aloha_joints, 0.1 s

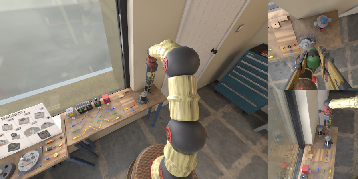R joints 10 24 18 79 0 60 167, 668 -118 289, -1 0 -100, 5 -100 0, 31. Torso joints 284. Camera 52 172 952, 63 -16 -76, -24 -97 0
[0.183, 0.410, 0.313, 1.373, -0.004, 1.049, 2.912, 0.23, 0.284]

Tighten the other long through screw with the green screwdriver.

[0.184, 0.406, 0.312, 1.376, -0.003, 1.052, 2.904, 0.14, 0.284]
